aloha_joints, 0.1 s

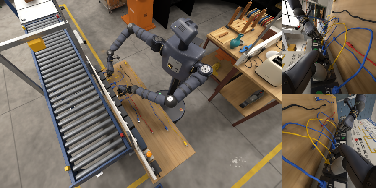R joints 97 95 -122 93 149 -35 -133, 477 -502 91, 62 -13 -77, 24 97 4, 4, tips 15 34 124, 16 60 125, 6 44 64, -10 42 57, -22 42 51. L joints 78 -4 -100 73 59 -26 -25, 544 -250 92, 60 -21 -77, 28 96 -5, 4, tips 15 -34 124, 15 -60 126, 7 -44 64, -10 -42 57, -22 -41 52. Torso joints 769. Base. Camera 852 353 1227, -34 -35 -87, -69 72 -2
[1.361, -0.070, -1.752, 1.272, 1.025, -0.447, -0.431, 0.04, 0.015, -0.034, 0.124, 0.015, -0.060, 0.126, 0.007, -0.044, 0.064, -0.010, -0.042, 0.057, -0.022, -0.041, 0.052, 1.695, 1.657, -2.123, 1.625, 2.596, -0.605, -2.320, 0.04, 0.015, 0.034, 0.124, 0.016, 0.060, 0.125, 0.006, 0.044, 0.064, -0.010, 0.042, 0.057, -0.022, 0.042, 0.051, 0.769, 0.000, 0.000, 0.000]

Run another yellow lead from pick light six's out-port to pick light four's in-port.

[1.343, -0.071, -1.725, 1.258, 1.039, -0.461, -0.475, 0.00, 0.016, -0.041, 0.122, 0.017, -0.053, 0.124, 0.007, -0.044, 0.064, -0.010, -0.043, 0.057, -0.022, -0.041, 0.052, 1.697, 1.646, -2.126, 1.614, 2.604, -0.606, -2.324, 0.00, 0.016, 0.041, 0.122, 0.017, 0.053, 0.123, 0.006, 0.045, 0.064, -0.010, 0.042, 0.057, -0.021, 0.042, 0.051, 0.768, 0.000, 0.000, 0.001]
